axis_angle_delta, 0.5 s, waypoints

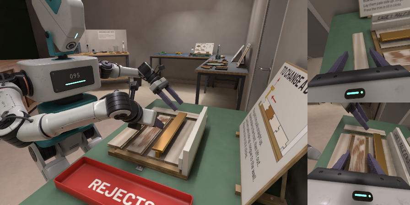R 543 77 44, -17 78 -61, 98 21 0, 69. L 520 329 39, 72 15 -67, 21 -98 0, 86. Base. Camera 911 -398 368, -56 74 -36, 80 60 -1

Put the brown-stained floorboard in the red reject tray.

right position: 0.1 0.1 -2.6; rotation: -0.57 -0.33 -0.75 0.2
left position: 0.0 0.0 0.0
base: 0.0 0.0 0.0
